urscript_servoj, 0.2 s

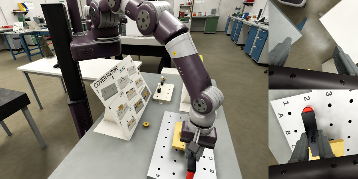R joints 71 72 28 41 0 40 -121, 222 -660 77, -1 1 -100, -77 64 1, 24. L joints 33 9 14 133 -1 25 -32, 277 330 334, -1 0 -100, -1 100 0, 94. Torso joints 928. Base. Camera -58 -899 521, 28 82 -49, 94 -34 -4
servoj([1.2394, 1.2525, 0.4881, 0.7197, -0.0061, 0.6895, -2.1075]) # right
rq_move(190) # right
servoj([0.5795, 0.1605, 0.2408, 2.3217, -0.0120, 0.4279, -0.5608]) # left
rq_move(0) # left
set_torso([0.928])
set_base([0.000, 0.000, 0.0000])

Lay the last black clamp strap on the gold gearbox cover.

servoj([1.2392, 1.2556, 0.4861, 0.7178, -0.0065, 0.6916, -2.1071]) # right
rq_move(141) # right
servoj([0.5804, 0.1612, 0.2409, 2.3211, -0.0115, 0.4277, -0.5621]) # left
set_base([0.000, 0.000, 0.0006])
